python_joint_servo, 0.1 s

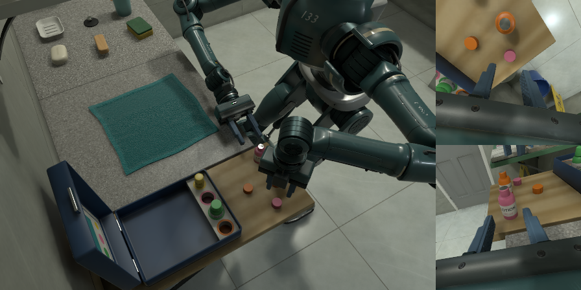R joints 70 21 -101 108 -64 5 -51, 323 175 41, -8 97 -24, 100 9 1, 46. L joints 122 86 -115 122 -84 95 79, 342 377 93, 0 0 -100, -68 74 0, 40. Torso joints 325. Base. Camera 632 701 837, -22 -54 -81, -93 38 0
right.servo_j([1.217, 0.362, -1.758, 1.878, -1.125, 0.089, -0.888])
right.gripper.move(0.046)
left.servo_j([2.135, 1.499, -2.012, 2.130, -1.471, 1.651, 1.371])
left.gripper.move(0.040)
torso.move(0.325)
base.move(0.000, 0.000, 0.000)

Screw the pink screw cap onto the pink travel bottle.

right.servo_j([1.219, 0.361, -1.760, 1.878, -1.125, 0.087, -0.887])
left.servo_j([2.131, 1.505, -2.008, 2.137, -1.470, 1.662, 1.425])
